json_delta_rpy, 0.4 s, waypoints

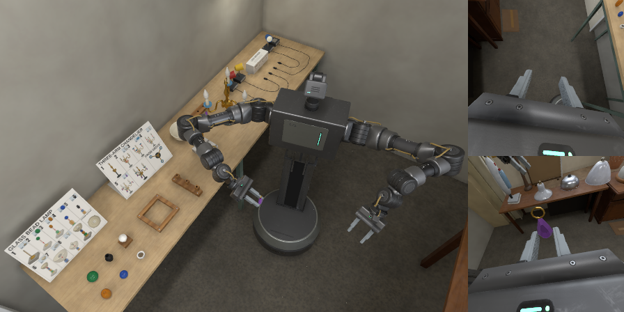R 534 -109 478, 15 88 -45, 98 -18 -2, 29. L 550 323 474, 52 -32 -79, -52 -86 0, 55. Base. Camera 1201 63 1752, -55 -23 -80, -34 94 -4

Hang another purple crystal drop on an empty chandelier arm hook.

{"right": {"position": {"x": 1.3, "y": -1.6, "z": -0.6}, "rotation": {"roll": 0.1, "pitch": 0.1, "yaw": 0.0}, "grip": 0.22}, "left": {"position": {"x": 1.3, "y": -1.6, "z": -0.2}, "rotation": {"roll": 0.1, "pitch": 0.1, "yaw": 0.0}}, "base": {"forward": -97.8, "left": -6.6, "turn_left": 7.9}}
